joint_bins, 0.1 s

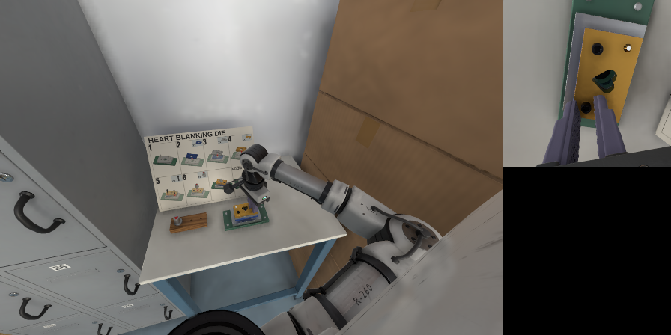R joints 94 92 -84 121 -86 94 -71, 588 -227 70, 1 0 -100, 99 14 1, 16. Torso joints 617. Base. Camera 246 -40 570, 69 -36 -63, -47 -89 0

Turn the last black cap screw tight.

128 127 128 128 127 129 85 36 128 128 128 128
